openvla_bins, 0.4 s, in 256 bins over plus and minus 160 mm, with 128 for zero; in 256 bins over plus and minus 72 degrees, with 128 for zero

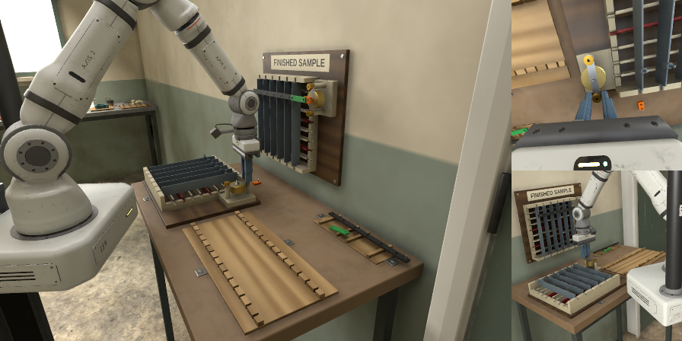R -27 18 962, 3 94 34, -37 -31 88, 18. Base. Camera 423, -3 -94 -34

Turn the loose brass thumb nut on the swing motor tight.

128 128 128 130 198 154 28 128 128 128
